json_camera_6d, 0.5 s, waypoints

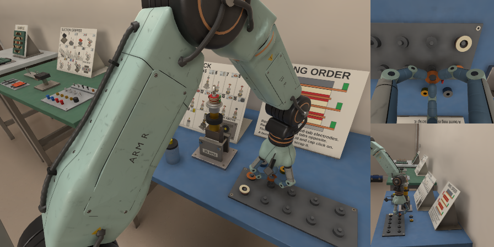R 263 166 631, 9 82 56, -45 -47 76, 25, tips 0 -20 132, 18 11 132, -18 10 131. Base. Camera 559, -8 -82 -57
{"arm": {"position": [0.263, 0.166, 0.631], "rotation": [-0.890, 0.319, -0.325, -0.447, -0.473, 0.759], "gripper": 0.025, "thumb": [0.000, -0.020, 0.132], "index": [0.018, 0.011, 0.132], "middle": [-0.018, 0.010, 0.131]}, "base": [0.000, 0.000, 0.000]}

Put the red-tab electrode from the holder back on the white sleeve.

{"arm": {"position": [0.212, -0.013, 0.551], "rotation": [-0.851, 0.354, -0.388, -0.519, -0.451, 0.726], "gripper": 0.023, "thumb": [0.000, -0.019, 0.132], "index": [0.016, 0.011, 0.131], "middle": [-0.016, 0.010, 0.132]}, "base": [0.000, 0.000, 0.000]}
